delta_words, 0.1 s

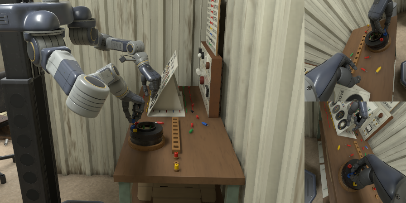R -86 476 1147, 0 100 0, 75 0 66, 5, tips 16 38 124, 23 57 125, 6 58 125, -10 43 56, -22 42 51. L -18 445 1370, 0 100 0, -66 0 75, 10, tips 15 -29 125, 15 -65 126, 6 -43 74, -10 -40 66, -21 -39 60. Base. Camera 583, 0 33 94, 100 1 0

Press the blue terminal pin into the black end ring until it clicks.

R left 1 down 4 near 1 tipaway 1 cw 1 tipright 1 close 5t501515495i498492497m500492496r500499500l500500500 L right 0 open 1t500499500i501500500m500500500r500500499l500500500 B500500500
